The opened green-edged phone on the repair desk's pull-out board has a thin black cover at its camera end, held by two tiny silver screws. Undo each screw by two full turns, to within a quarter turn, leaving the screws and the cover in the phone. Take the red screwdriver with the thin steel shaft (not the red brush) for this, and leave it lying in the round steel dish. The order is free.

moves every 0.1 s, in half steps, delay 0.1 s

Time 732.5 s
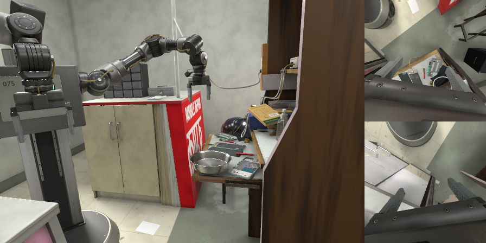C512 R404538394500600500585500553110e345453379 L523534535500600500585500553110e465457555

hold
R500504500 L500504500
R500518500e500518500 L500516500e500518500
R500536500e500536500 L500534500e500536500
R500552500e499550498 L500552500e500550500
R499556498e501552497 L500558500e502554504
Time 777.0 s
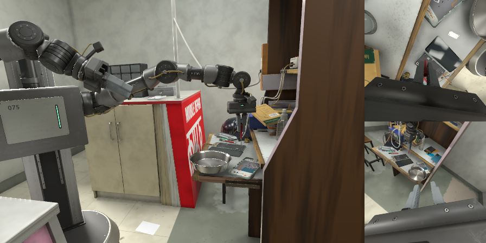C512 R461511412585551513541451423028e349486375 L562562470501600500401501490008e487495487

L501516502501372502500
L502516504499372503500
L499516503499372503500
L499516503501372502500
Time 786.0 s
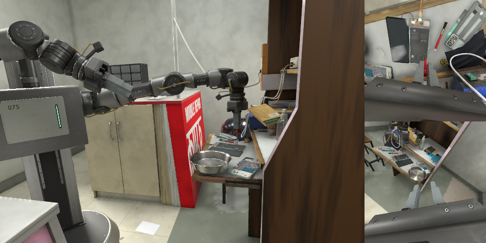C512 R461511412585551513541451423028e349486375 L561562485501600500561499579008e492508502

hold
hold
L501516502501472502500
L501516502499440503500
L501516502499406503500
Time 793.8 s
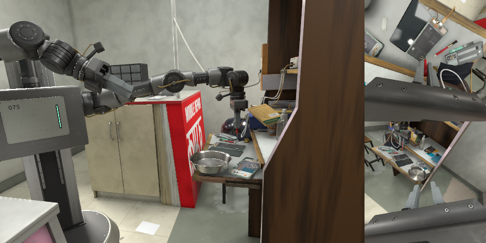C512 R462511412585551513541451423028e349486375 L561561485500600500525500597008e492507502

L500500500500586500500e500502500
L497502499500552500500
L499500498500522500500
L498502501
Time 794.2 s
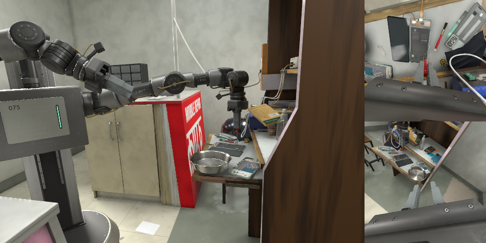C512 R462511412585552513541451423028e349487375 L561561485500600500561500580008e492507502

L500506500
L501512502
L500516500
hold
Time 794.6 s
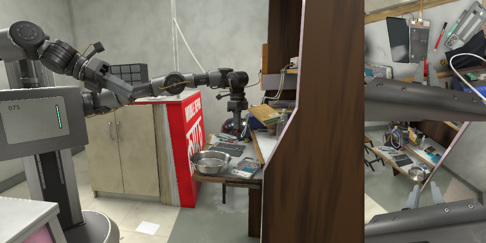C512 R461511412585551513541451423028e349486375 L561562485501600500561499579008e492508502

L501516502
hold
hold
hold
L501516502499472503500
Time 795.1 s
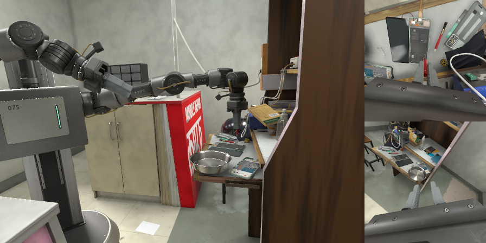C512 R461511412585551513541451423028e349487375 L561562485501600500561499579008e492508502

L503516501499440503500
L503516501501408502500
L501516502501388502500
L501516502500376500500
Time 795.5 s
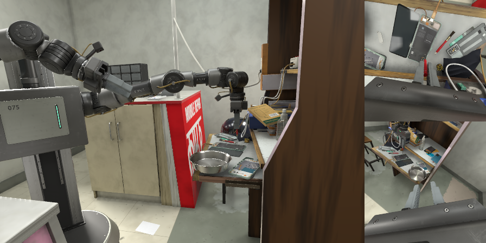C512 R461511412585551513541451423028e349487375 L561562485501600500525499597008e491506501

L501516502498372501500
L501516502499370503500e487458480
L503516501499370503500
L501516502499372503500
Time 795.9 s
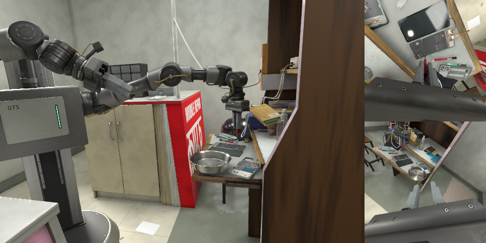C512 R461510412585551513541451423028e349486375 L561562485501600500445500584008e489498498

L501516502498372501500
L501516502498372501500
L501516502499370503500
L501516502501372502500
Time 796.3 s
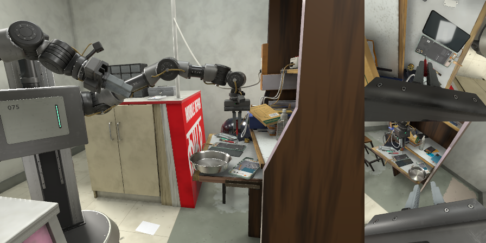C512 R461511412585551513541451423028e349486375 L561562485501600500400501505008e486491495

L501516502501372502500
L501516502501372502500
L501516502498372501500
L501516502498372501500
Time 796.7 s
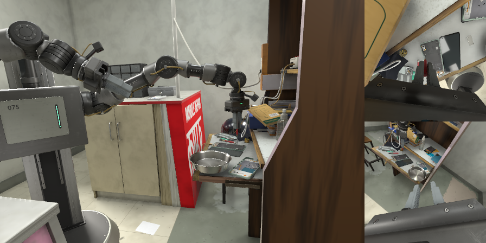C512 R461511412585551513541451423028e349486375 L561562485501600500429500430008e486490494

L501516502500372500500
L501516502501372502500
L501516502501372502500
L501516502499372503500
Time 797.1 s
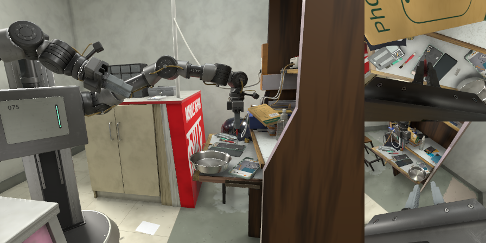C512 R461511412585551513541451423028e349486375 L561562485501600500493500400008e486491493

L501516502498372501500
L501516502500372500500
L501516502501372502500
L501516502499372503500e505522491
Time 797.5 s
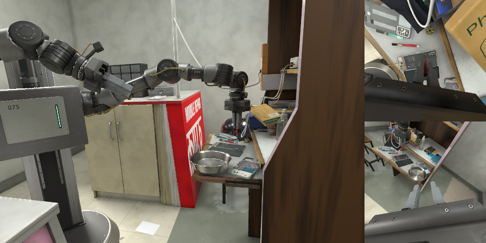C512 R461511412585551513541451423028e349486375 L561562485501600500569499427008e488495492

L501516502499372503500e502510499
L501516502500372500500e502502504
L501516502501372502500e503506501
L501516502501372502500e504510498
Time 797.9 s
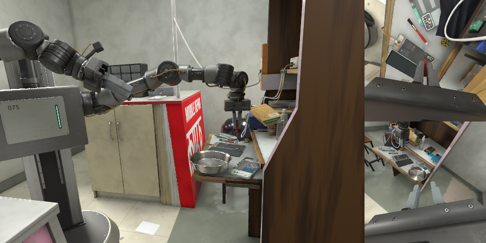C512 R461510412585551513541451423028e349486375 L561562485501600500599499512008e488497490

L501516502499374503500e501504502
L501516502498390501500e501504502
L501516502499412503500e502504504
L501516502501446502500e503506501
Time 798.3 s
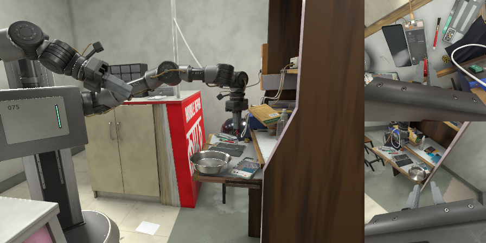C512 R461511412585551513541451423028e349486375 L561562485501600500571499570008e488497490

L501516502501476502500
hold
hold
L501504502
L501494502
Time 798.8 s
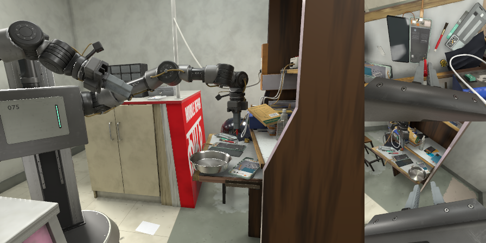C512 R461511412585551513541451423028e349486375 L561562485501600500559499581008e488497490

L500492500
L499492498500504500500
L499494498500526500500
L500498500500556500500
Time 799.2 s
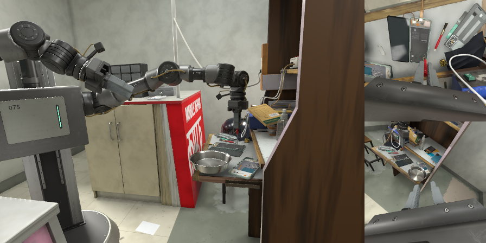C512 R462511412585552513541451423028e349486375 L561561485500600500559500581008e488497490

L500500500500590500500
L500500500500612500500
L497498499500622500500
L500498500500626500500
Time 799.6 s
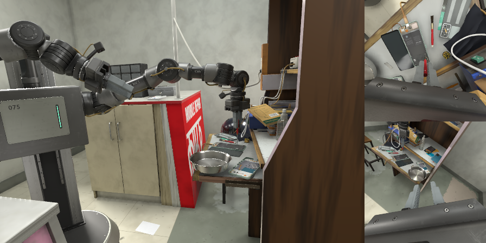C512 R462511412585552513541451423028e349486375 L561561485500600500591500541008e487493492

L500500500500624500500
L500500500498624501500
L499500498498624501500
L500498500497626499500
